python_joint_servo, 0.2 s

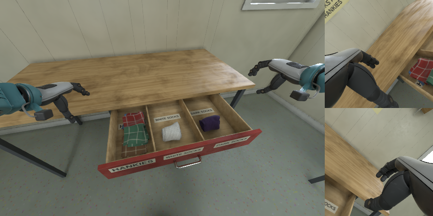R joints 40 62 -1 119 54 -61 21, 596 -359 983, 49 8 -87, 85 15 50, 59, tips 15 10 124, 21 84 125, 4 84 125. L joints 115 83 -94 136 52 -60 59, 518 303 932, 26 -3 -96, -96 8 -26, 96, tips 15 10 123, 21 -104 125, 4 -105 125. Torso joints 172. Base. Head 0 45. Camera 211 1 1226, 71 0 -71, 0 -100 0
right.servo_j([0.693, 1.075, -0.025, 2.075, 0.939, -1.058, 0.360])
right.gripper.move(0.059)
right.move_thumb(0.015, 0.010, 0.124)
right.move_index(0.021, 0.084, 0.125)
right.move_middle(0.004, 0.084, 0.125)
left.servo_j([2.000, 1.444, -1.647, 2.370, 0.904, -1.049, 1.037])
left.gripper.move(0.096)
left.move_thumb(0.015, 0.010, 0.123)
left.move_index(0.021, -0.104, 0.125)
left.move_middle(0.004, -0.105, 0.125)
torso.move(0.172)
base.move(0.000, 0.000, 0.000)
head.move(-0.001, 0.784)

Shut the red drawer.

right.servo_j([0.684, 1.076, -0.018, 2.073, 0.942, -1.051, 0.357])
right.gripper.move(0.060)
right.move_thumb(0.015, 0.009, 0.124)
right.move_index(0.021, 0.085, 0.125)
right.move_middle(0.004, 0.085, 0.125)
left.servo_j([2.001, 1.439, -1.646, 2.371, 0.904, -1.055, 1.040])
left.move_thumb(0.015, 0.011, 0.123)
left.move_index(0.021, -0.104, 0.126)
base.move(-0.024, 0.022, 0.097)
head.move(-0.002, 0.784)
